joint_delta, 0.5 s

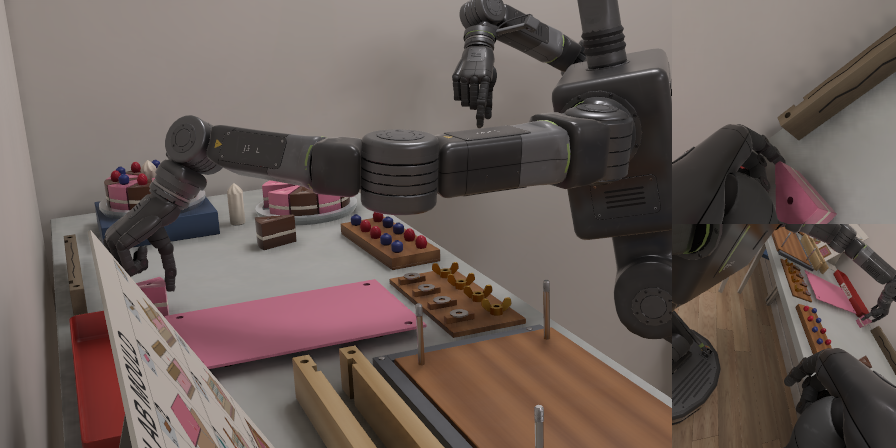R joints 98 83 -56 125 135 -88 -38, 296 -260 1013, 0 0 -100, 0 100 0, 51, tips 15 1 125, 15 92 126, 6 43 74, -10 40 66, -21 39 59. L joints 104 52 -91 65 63 -71 53, 664 470 905, 0 0 -100, -81 -59 0, 43, tips 15 -6 125, 15 -84 126, 6 -44 69, -10 -40 61, -21 -40 55. Torso joints 187. Base. Camera -24 1548 1337, 32 -90 -28, -95 -32 -7

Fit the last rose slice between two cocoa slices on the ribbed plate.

R500500500500500500500499t500500500i500499500m500500500r500500499l500500500 L511498505498503486492485t501487500i501511500m500500495r500499496l500500497 B500500500
